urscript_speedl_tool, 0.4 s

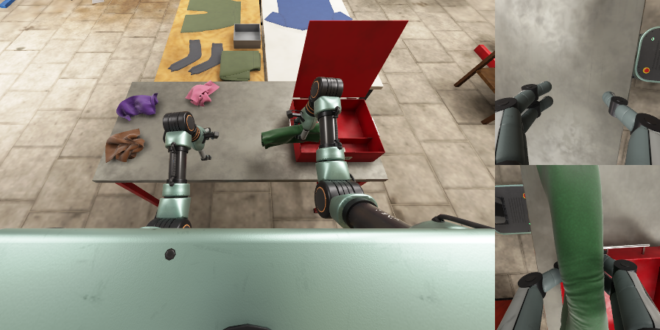R 204 615 447, -12 99 3, -1 -3 100, 0, tips 0 -5 142, 12 10 146, -12 8 145. L -162 653 413, 17 95 25, 2 26 -97, 70, tips 0 44 146, 12 -43 147, -12 -42 147. Base. Head 0 63. Camera 1637, 0 89 45, 100 0 0

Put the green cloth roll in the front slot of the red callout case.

speedl(in_tool([0.000, 0.000, 0.000, 0.00, 0.00, 0.00]), a=5) # right
rq_move(255) # right
set_thumb([0.000, 0.000, 0.000]) # right
set_index([0.000, 0.000, 0.000]) # right
set_middle([0.000, 0.000, 0.000]) # right
speedl(in_tool([0.000, 0.000, 0.000, 0.00, 0.00, 0.00]), a=5) # left
rq_move(113) # left
set_thumb([0.000, 0.000, 0.000]) # left
set_index([0.000, 0.000, 0.000]) # left
set_middle([0.000, 0.000, 0.000]) # left
set_base([0.002, -0.041, 0.000])
set_head([0.00, 0.00])
